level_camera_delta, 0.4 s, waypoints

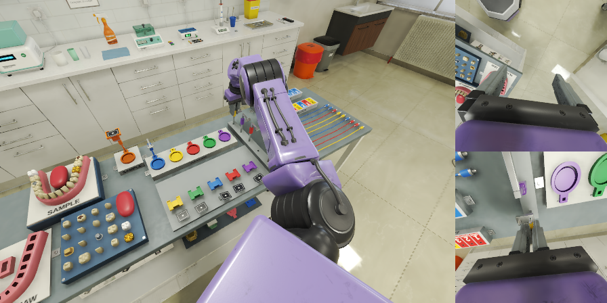R 31 549 742, -7 99 12, -86 0 -51, 12. L -533 307 -235, 0 100 0, -61 0 -80, 94. Base. Head -53 48. Camera 650, 0 75 66, 100 0 0

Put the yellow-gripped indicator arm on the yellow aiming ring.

R500484499499500500488 L500500501 B500500501
